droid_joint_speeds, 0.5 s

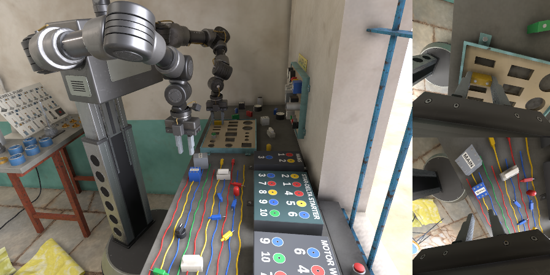R joints 98 7 -118 118 -63 -5 -81, 401 -80 143, 0 0 -100, 99 14 0, 32. L joints 74 73 -122 129 -53 -31 66, 263 423 36, 0 0 -100, 94 34 0, 41. Torso joints 814. Base. Camera 872 -696 555, -48 77 -43, 87 49 -8

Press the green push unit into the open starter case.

[0.00, 0.00, 0.00, 0.00, 0.00, 0.00, 0.00, 0.71, 0.00, 0.00, 0.00, 0.00, 0.00, 0.00, -0.01, 0.49, 0.000, 0.000, 0.000, 0.000]
